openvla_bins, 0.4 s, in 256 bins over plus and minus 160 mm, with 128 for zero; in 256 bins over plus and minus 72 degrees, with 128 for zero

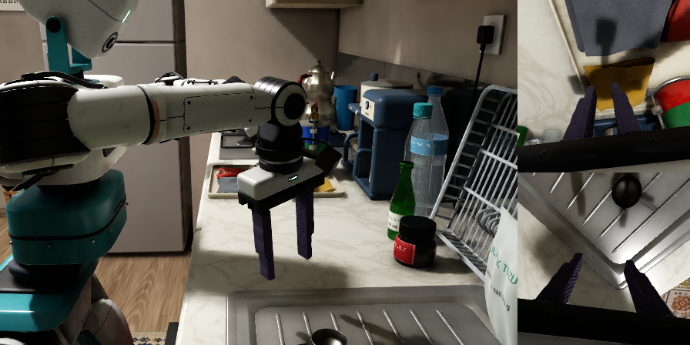R 44 138 749, 7 90 42, -78 31 -54, 67. L 65 -8 1322, 52 81 27, -6 -28 96, 24. Base. Camera 446, 0 -96 -29

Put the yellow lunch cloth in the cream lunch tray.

143 141 105 121 109 120 140 128 128 128 128 128 128 49 128 128 128
